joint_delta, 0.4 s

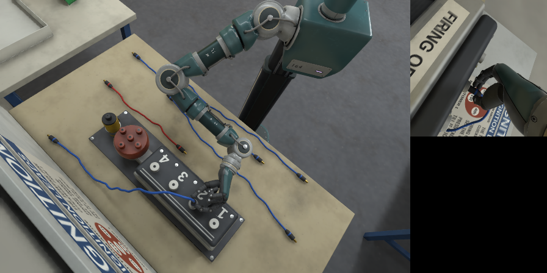R joints 47 49 -83 111 -32 -82 17, 582 -241 153, 56 -82 -11, 83 56 1, 17, tips 10 29 124, 25 61 125, 11 61 125, -10 43 56, -22 41 51. Torso joints 734. Base. Camera 727 -279 930, -43 2 -90, -21 97 12

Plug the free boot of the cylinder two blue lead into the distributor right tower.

R496457542564559404472510t504497500i499506500m496506501r500498507l500498506 B500500500
